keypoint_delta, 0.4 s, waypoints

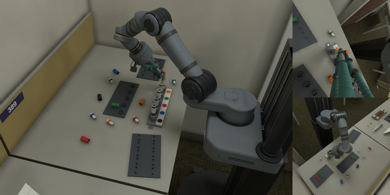R 103 840 1126, 63 78 6, 77 -63 10, 17. Base. Camera 1705, 2 66 75, 100 -3 0

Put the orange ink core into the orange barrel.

R501500501502498500495504499
